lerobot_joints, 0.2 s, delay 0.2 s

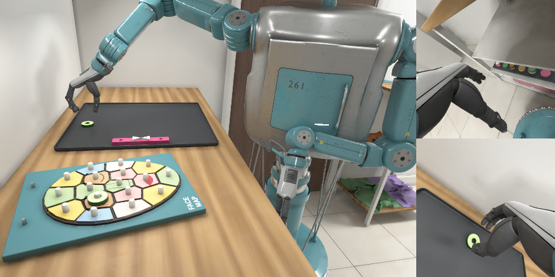R joints 58 119 -83 107 55 -41 87, 273 -694 871, 1 0 -100, 37 -93 0, 47, tips 16 16 124, 24 78 125, 6 78 126. L joints 16 10 -75 109 -20 -93 73, 267 -21 654, -14 0 -99, -99 0 14, 96, tips 15 12 123, 21 -106 124, 4 -106 125. Torso joints 239. Base. Camera 975 -53 1181, -87 -26 -42, -31 95 6
{"right_j1.pos": 57.8, "right_j2.pos": 118.6, "right_j3.pos": -82.8, "right_j4.pos": 106.9, "right_j5.pos": 54.5, "right_j6.pos": -41.5, "right_j7.pos": 87.2, "right_grip.pos": 49, "right_thumb_x.pos": 15.5, "right_thumb_y.pos": 15.9, "right_thumb_z.pos": 124.5, "right_index_x.pos": 24.2, "right_index_y.pos": 78.0, "right_index_z.pos": 125.1, "right_middle_x.pos": 6.4, "right_middle_y.pos": 78.4, "right_middle_z.pos": 125.5, "left_j1.pos": 16.0, "left_j2.pos": 9.8, "left_j3.pos": -74.8, "left_j4.pos": 109.3, "left_j5.pos": -20.2, "left_j6.pos": -93.2, "left_j7.pos": 72.9, "left_grip.pos": 100, "left_thumb_x.pos": 15.2, "left_thumb_y.pos": 11.9, "left_thumb_z.pos": 123.1, "left_index_x.pos": 21.2, "left_index_y.pos": -105.6, "left_index_z.pos": 124.3, "left_middle_x.pos": 4.1, "left_middle_y.pos": -106.2, "left_middle_z.pos": 125.3, "t1.pos": 239.0, "forward.pos": 0.0, "left.pos": 0.0, "turn_left.pos": 0.0}

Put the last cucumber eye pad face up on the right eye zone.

{"right_j1.pos": 57.8, "right_j2.pos": 118.4, "right_j3.pos": -84.3, "right_j4.pos": 105.9, "right_j5.pos": 53.2, "right_j6.pos": -41.0, "right_j7.pos": 88.8, "right_grip.pos": 49, "right_thumb_x.pos": 15.6, "right_thumb_y.pos": 15.7, "right_thumb_z.pos": 124.5, "right_index_x.pos": 24.2, "right_index_y.pos": 78.2, "right_index_z.pos": 125.1, "right_middle_x.pos": 6.4, "right_middle_y.pos": 78.4, "right_middle_z.pos": 125.5, "left_j1.pos": 16.0, "left_j2.pos": 9.8, "left_j3.pos": -74.8, "left_j4.pos": 109.2, "left_j5.pos": -20.2, "left_j6.pos": -93.2, "left_j7.pos": 72.9, "left_grip.pos": 100, "left_thumb_x.pos": 15.2, "left_thumb_y.pos": 11.9, "left_thumb_z.pos": 123.1, "left_index_x.pos": 21.2, "left_index_y.pos": -105.6, "left_index_z.pos": 124.3, "left_middle_x.pos": 4.1, "left_middle_y.pos": -106.1, "left_middle_z.pos": 125.3, "t1.pos": 239.0, "forward.pos": 0.0, "left.pos": 0.0, "turn_left.pos": 0.0}
